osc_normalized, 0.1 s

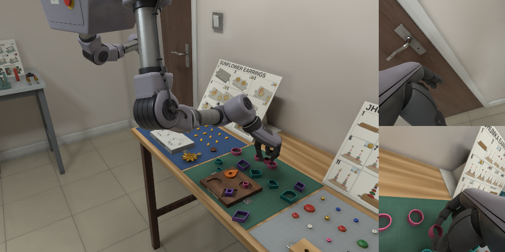R 319 -456 65, 0 -1 -100, 56 -83 1, 10, tips 15 30 124, 22 64 125, 5 44 69, -11 41 62, -27 38 56. L 592 425 159, 0 0 -100, -100 0 0, 96, tips 15 12 123, 26 -105 124, 5 -106 125, -16 -106 122, -40 -102 103. Base. Camera -482 -837 614, 66 61 -44, 67 -74 -3

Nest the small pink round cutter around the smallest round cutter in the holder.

[-0.149, 0.006, 0.002, 0.000, 0.000, 0.000, 1.00, 0.000, 0.000, 0.000, 0.000, 0.000, 0.000, 0.000, 0.000, 0.000, 0.000, 0.000, 0.000, 0.000, 0.000, 0.000, 0.000, 0.000, 0.000, 0.000, 0.000, 0.000, -1.00, 0.000, 0.000, 0.000, 0.000, 0.000, 0.000, 0.000, 0.000, 0.000, 0.000, 0.000, 0.000, 0.000, 0.000, 0.000, 0.000, 0.000, 0.000]
